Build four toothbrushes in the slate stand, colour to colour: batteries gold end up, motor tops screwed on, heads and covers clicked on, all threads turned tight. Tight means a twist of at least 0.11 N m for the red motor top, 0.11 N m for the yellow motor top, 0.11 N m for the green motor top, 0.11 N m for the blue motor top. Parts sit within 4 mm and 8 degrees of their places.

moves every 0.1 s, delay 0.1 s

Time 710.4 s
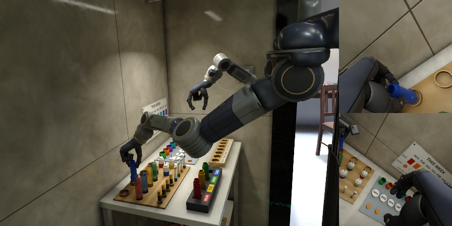C514 R531564533500600500407500536039t515520624i524573625m506574626r490541566l479539560e616551557 L454611492500600500593500463011t515472624i515435625m507457570r490460562l479460556e512558410

L533453499
L547463501m500500497r500499497l500499498
L556475501e502504499
L562486501m500500497r500499498l500499498e505507502
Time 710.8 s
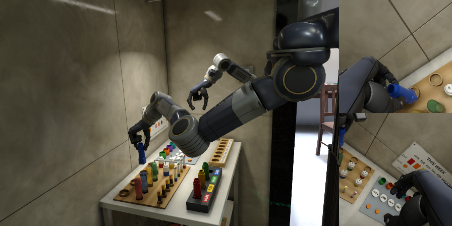C514 R531564533500600500407500536039t515520624i524573625m506574626r490541566l479539560e616551557 L466594493499600501593501463011t515472624i515435625m507456567r490460559l479459554e511557407

L564495502e508510506
L564501502499501499500m500499498r500499498l500499498e511511509
L563507501e513512511
L564512501e515513512
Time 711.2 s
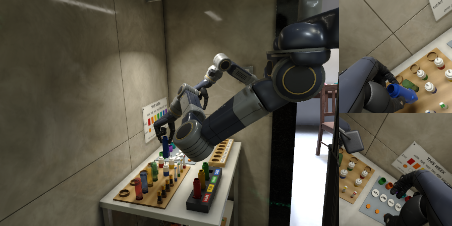C514 R531564533500600500407500537039t515520624i524573625m506574626r490541566l479539560e616551557 L493590496499600500593501463011t515472624i515435625m507456564r490459557l478458552e515561409

L562515502e517513514
L560519502e518513514
L556525501500501500500e520514513
L550528500r499499500e520513510
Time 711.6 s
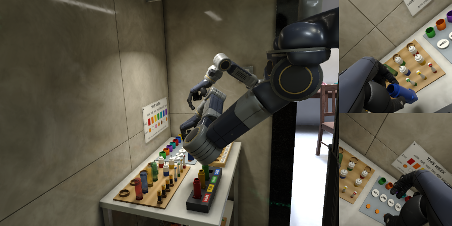C514 R531564533500600500407500536039t515520624i524573625m506574626r490541566l479539560e616551557 L521597498500600500593500463011t515472624i515435625m507455563r490458556l478458551e522567415

L535527500
L519523500
L508513499
L502504498
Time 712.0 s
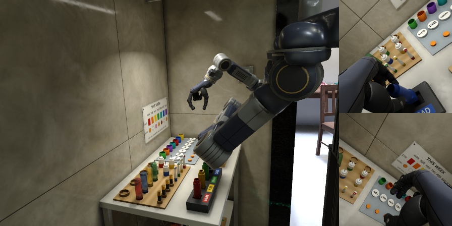C514 R531564533500600500407500536039t515520624i524573625m506574626r490541566l479539560e616551557 L537609499500600500592500462011t515472624i515435625m507455563r490457556l478458551e529572418

hold
L501499499
hold
L501500500
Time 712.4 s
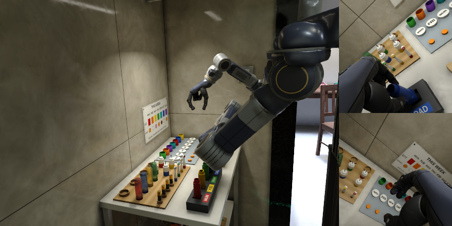C514 R531564533500600500407500536039t515520624i524573625m506574626r490541566l479539560e616551557 L537610499500600500592500462011t515472624i515435625m507455563r490457556l478458551e530573418

L502503500501501501500
L501508500
L500513499
L500515498
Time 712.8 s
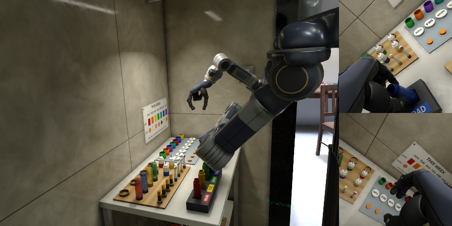C514 R531564533500600500407500536039t515520624i524573625m506574626r490541566l479539560e616551557 L537612500499600501592501461011t515472624i515435625m507455563r490457556l478458551e530574418

L501513498
L501507499
hold
hold
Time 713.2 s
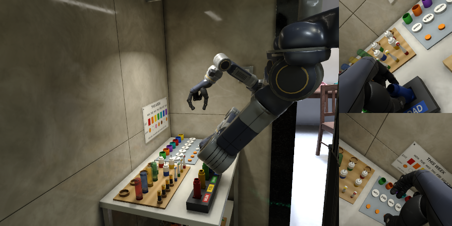C514 R531564533500600500407500536039t515520624i524573625m506574626r490541566l479539560e616551557 L537618500499600501592501461011t515472624i515435625m507455563r490457556l478458551e531575416

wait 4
L500498499
hold
hold
hold
Lt501494499i501507499
Lt501500500i500501500
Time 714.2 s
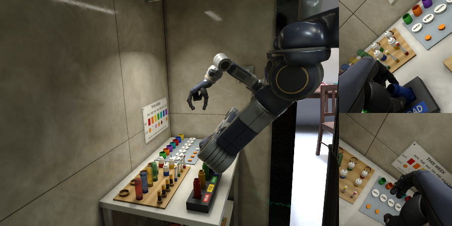C514 R531564533500600500407500536039t515520624i524573625m506574626r490541566l479539560e616551557 L537618500499600501592501461011t515472624i515435625m507455563r490457556l478458551e531575416

L501499498t500502500i500499500
L501497498i500498500
L501489499
L499479498e493492506
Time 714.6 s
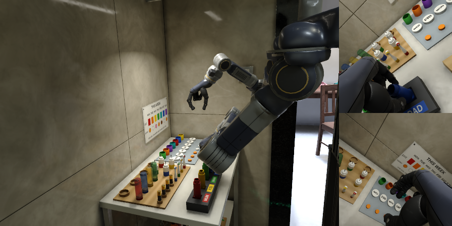C514 R531564533500600500407500536039t515520624i524573625m506574626r490541566l479539560e616551557 L537617499499600501592501461015t515474624i515433626m507456563r490457556l478458551e531575417

L492473492
L483473485m500501504r500502502l500501501
L470484475500499500500t500501500i500499500m500501507r500502506l501502505
L459497467m500502505r500500505l500501503e487504460
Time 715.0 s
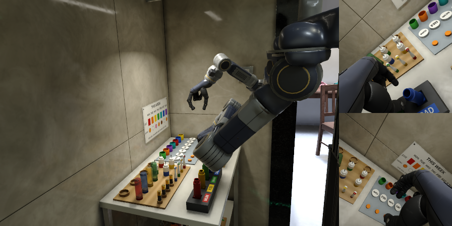C514 R531564534500600500407500536039t515520624i524573625m506574626r490541566l479539560e616551557 L534607496499600501592501461014t515474624i515433626m507456564r490458556l478458551e527573415

L456505464m499500506r500500503l501502505e490505454
L456508464m499499505r500500502l501501504e495505454
L456509464499499500500r500500502e500504455
L456510465r500500502e503502457
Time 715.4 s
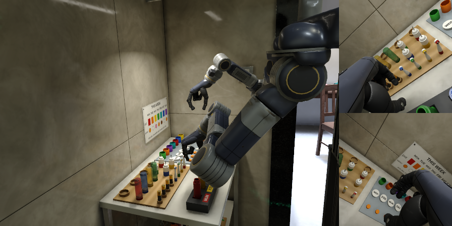C514 R531564533500600500407500536039t515520624i524573625m506574626r490541566l479539560e616551557 L515608481499600501592501462015t515475624i515431626m506457572r490459562l479461557e524575395

L457511465500499499500m500500501r500500502l500500502e504501460
L457512465r500500502e505500463
L458513466e505498467
L461514469r500501501e505497473
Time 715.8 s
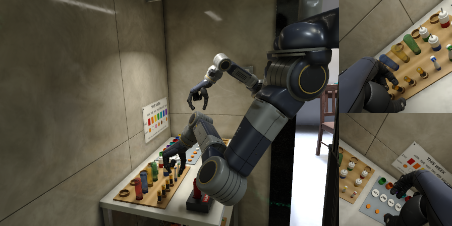C514 R531564533500600500407500536039t515520624i524573625m506574626r490541566l479539560e616551557 L496613465500600500593500463016t515475624i515431626m506457574r490459565l479461559e527576377

L470514476r500501501e505497481
L481511484500499500500e504498489
L491506491e502500495
Le500500499
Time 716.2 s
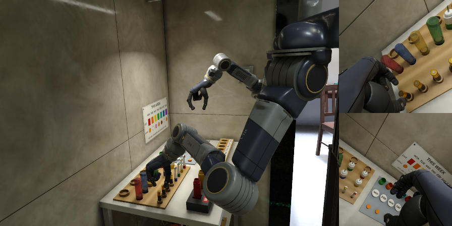C514 R531564533500600500407500536039t515520624i524573625m506574626r490541566l479539560e616551557 L482619453500600500593500463016t515475624i515431626m506457574r490460566l479461560e530575367

hold
hold
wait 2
L501500500
hold
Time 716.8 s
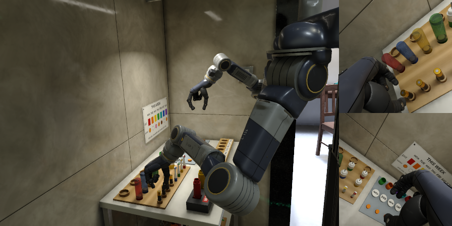C514 R531564533500600500407500536039t515520624i524573625m506574626r490541566l479539560e616551557 L482619453500600500593500464016t515475624i515431626m506457574r490460566l479461560e530575367

L501500500
hold
L501499499
L501499499
L501505499t500496500i500506500
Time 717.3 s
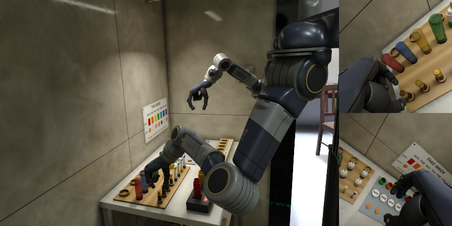C514 R531564533500600500407500536039t515520624i524573625m506574626r490541566l479539560e616551557 L482620453500600500593500464016t515475624i515431626m506457574r490460566l479461560e530575368

L501514499
L501515499t500496500i501507499
L501507499t500496500i501507499
hold
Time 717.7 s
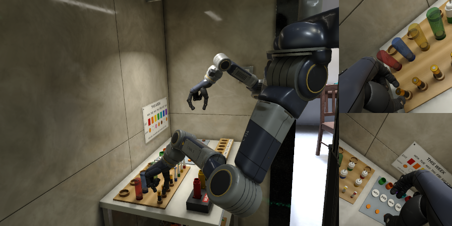C514 R531564533500600500407500536039t515520624i524573625m506574626r490541566l479539560e616551557 L483625453500600500593500464008t515471624i516438625m506457574r490460566l479461560e531577368

L500500499t500496500i500504500
Lt500496500i500504500
Lt500499500i500501500
Lt500495498i501505498m500500499r500500499l500500498
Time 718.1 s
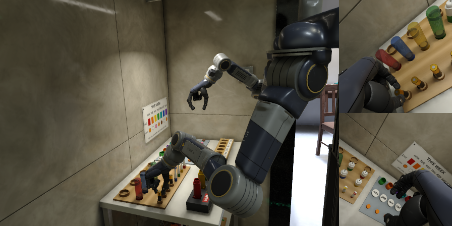C514 R531564533500600500407500536039t515520624i524573625m506574626r490541566l479539560e616551557 L482625453500600500593500464003t515468625i516442626m506457574r490460566l479461560e531577368

Lt501491497i502509496m500500497r500500497l501500497
L501493499t501490496i502510496
L502482499t501489497i501510497m500500497r500500497l501499497
L509470498i501510497m500500497r500500497e492493498
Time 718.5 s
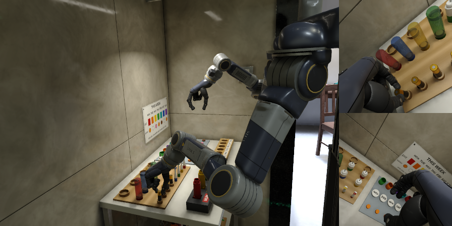C514 R531564533500600500407500536039t515520624i524573625m506574626r490541566l479539560e616551557 L482624453500600500593500464002t515467624i517443625m506456572r490460563l479461557e531576368

L521460497m500500497l500500498e493493497
L534457495t501489497i502511496m500500497r500500497l500500498e497497498
L544460494m500500497l500500498
L550467493m500500497r500499497l500499498
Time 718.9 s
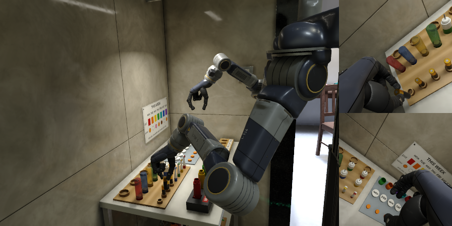C514 R531564533500600500407500536039t515520624i524573625m506574626r490541566l479539560e616551557 L491608453500600501593500464002t515467624i516443625m506456568r490460560l479460555e529574367

L554475492m500500497l500499498e502504506
L548486493
L535499495m500499498r500499498l500499498
L521507497
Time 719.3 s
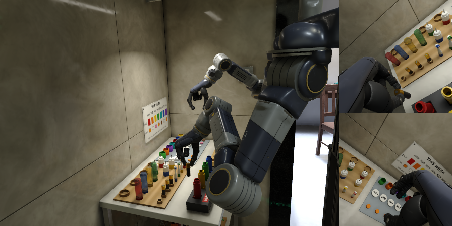C514 R531564533500600500407500537039t515520624i524573625m506574626r490541566l479539560e616551557 L514597451500600501593500464002t515467624i517443625m506456564r490459557l478459552e532577369

L509506498
Lm500500499r500498499
hold
L500500499
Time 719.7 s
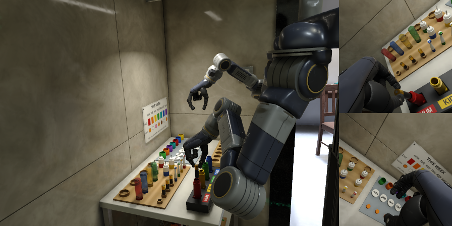C514 R531564533500600500407500536039t515520624i524573625m506574626r490541566l479539560e616551557 L518599450500600500593500464002t515467624i517443625m506455563r490458556l478458551e533578368

hold
hold
L501502499499500501500
L500505500
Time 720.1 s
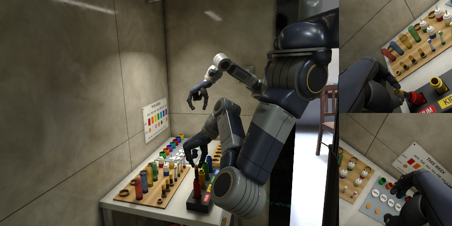C514 R531564533500600500407500536039t515520624i524573625m506574626r490541566l479539560e616551557 L518599450500600500593500464002t515467624i517443625m506455563r490457555l478458551e533578368

L501513500
L501520499
L500522499
L500520499
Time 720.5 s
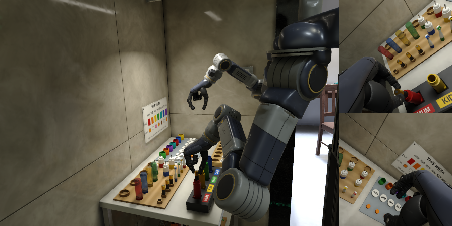C514 R531564533500600500407500536039t515520624i524573625m506574626r490541566l479539560e616551557 L518606451500600499593500464002t515467624i517443625m506455563r490457555l478458551e535578367

L501512499
hold
hold
L501500499500501500500t502491498i501508497
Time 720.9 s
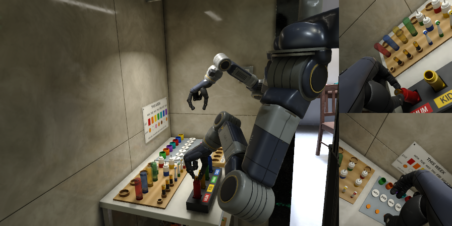C514 R531564533500600500407500536039t515520624i524573625m506574626r490541566l479539560e616551557 L518610451500600499593500464002t515467624i517443625m506455563r490457555l478458551e536579365

Lt500497499i500503499
L500499499t500501500i500499500
L500497499500499500500t500502500i500498500e496499502
L500490499t500503500i500497500
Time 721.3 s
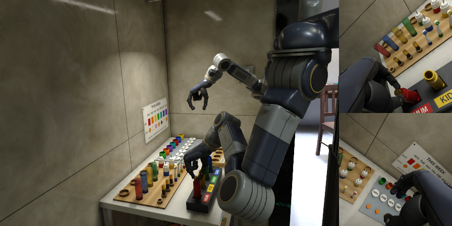C514 R531564533500600500407500536039t515520624i524573625m506574626r490541566l479539560e616551557 L518610450500600499593500463005t515468624i516441625m506455563r490457555l478458551e535578365

L497482501t500504500i500496500
L483485508t500506500i499492500m500501505r500502504l500502504
L468494514t500504500i499493500m500501504r500501503l500501503
L459508518i499495500m500501508r500502506l501502505e486493510
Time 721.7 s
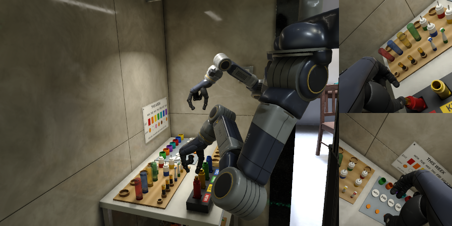C514 R531564533500600500407500537039t515520624i524573625m506574626r490541566l479539560e616551557 L512604453500600499593500464012t515473624i516436625m506456565r490458558l478459553e533578368

L457520519501500500500e487492509
L459525518m500499504l500500502e490495509
L463526515m500500502r500500502l500500502e492497510
L472523511m500500502r500500502l501501502e494497508
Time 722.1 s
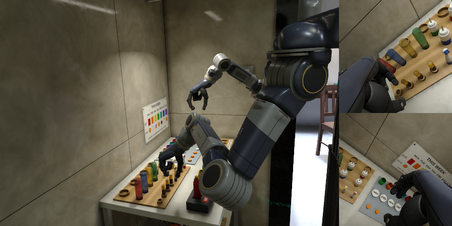C514 R531564533500600500407500536039t515520624i524573625m506574626r490541566l479539560e616551557 L493613461501600499593499464015t515474624i515432625m506456572r490459562l478460556e528575373

L482518507m500500502l501501503
L492509503r500500502
Lm500500501r500500502
L501500499
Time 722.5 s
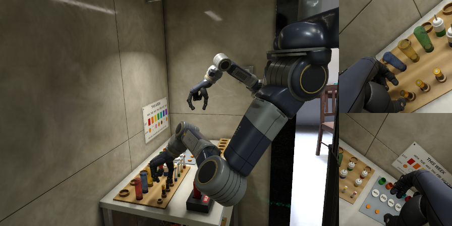C514 R531564533500600500407500536039t515520624i524573625m506574626r490541566l479539560e616551557 L486619463500600499593500464015t515474624i515432625m506456574r490460565l479461559e526574376

hold
L501501499t500496500i500503500
L501510499i500504500
L501517499t500496500i500504500
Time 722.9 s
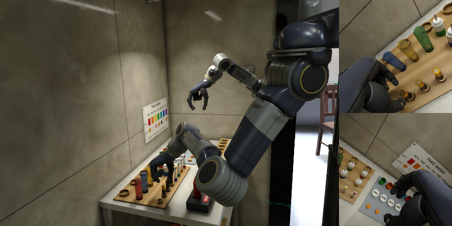C514 R531564533500600500407500536039t515520624i524573625m506574626r490541566l479539560e616551557 L486620464500600500593500464012t515473624i515433625m506457574r490460566l479461559e526575376

L501512499t500496500i500504500
Li500504500
Lt500497500i500505500
Lt500496500i500505500
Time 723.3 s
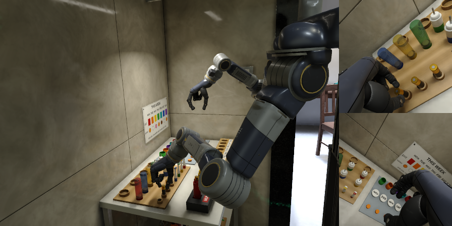C514 R531564533500600500407500536039t515520624i524573625m506574626r490541566l479539560e616551557 L486625464500600500593500464006t515468624i516438625m506457574r490460566l479461559e528576376

Li501505500
Lt500499500i500502500
L500500499t500495498i501506498m500500499r500500499l500499499
L500498499t501490497i502510496m500500497r500500497l500500498
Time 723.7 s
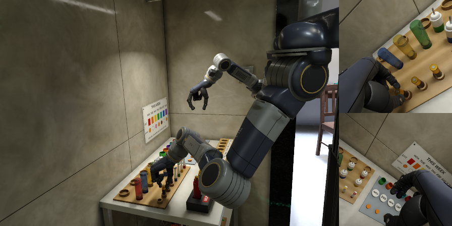C514 R531564533500600500407500536039t515520624i524573625m506574626r490541566l479539560e616551557 L486625464500600500593500464003t515467624i516441626m506457574r490460566l479461559e527576376

L501488499t501487496i502512495l501500497
L504476499m500500497r500500497l501500497e493494499
L517464500t501487496m500500497r500500497e492493500
L531456501t502487496m500500497l500500498e493495504
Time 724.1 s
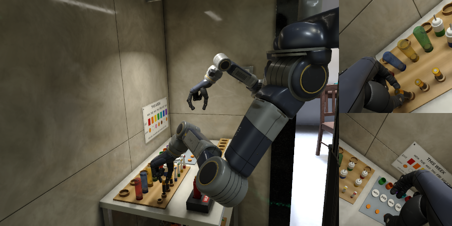C514 R531564533500600500407500536039t515520624i524573625m506574626r490541566l479539560e616551557 L489615464500600500593500464002t515466624i516443625m507456570r491460562l479461556e525574376

L543458501m500500497r499500497l500500498e495498509
L551464501e496500515
L556471502m500500497r500499497l500499498e498502521
L555479502e501504524
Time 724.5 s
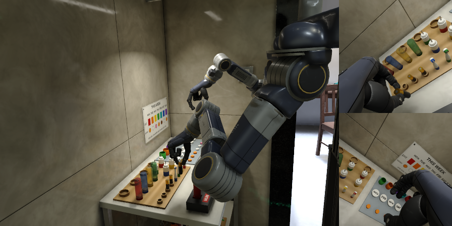C514 R531564533500600500407500536039t515520624i524573625m506574626r490541566l479539560e616551557 L510599465499600500593501464002t515466624i516442625m507456567r490460559l479461554e524574382

L544493501m500500497r500499498l500499498e504506518
L531505500e506507510
L516507499
L505504499m500499498r500499499l500499499
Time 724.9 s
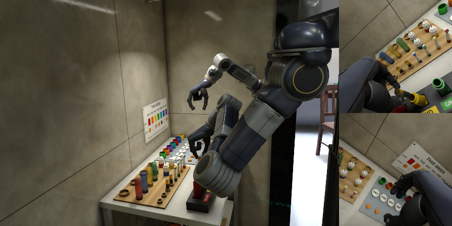C514 R531564533500600500407500536039t515520624i524573625m506574626r490541566l479539560e616551557 L524599467499600500593500464002t515466624i516442625m507456564r490459557l478460552e526576388

hold
hold
hold
L501501499500501499500
L501505500499500498500
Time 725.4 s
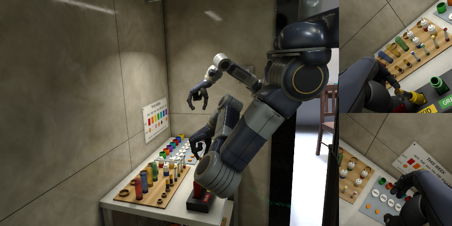C514 R531564533500600500407500536039t515520624i524573625m506574626r490541566l479539560e616551557 L524599467500600500593500463002t515466624i516442625m507455562r490458556l478459551e526577388

L500513500499500499500
L500519499
L501521498
L501520499
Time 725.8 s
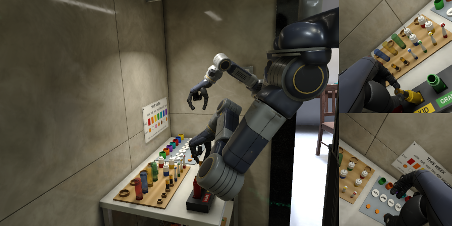C514 R531564533500600500407500536039t515520624i524573625m506574626r490541566l479539560e616551557 L524604467501600498593498463002t515466624i516442625m507455562r490458556l478459551e528578386

L501512499e501501496
hold
L500500499
L500500499
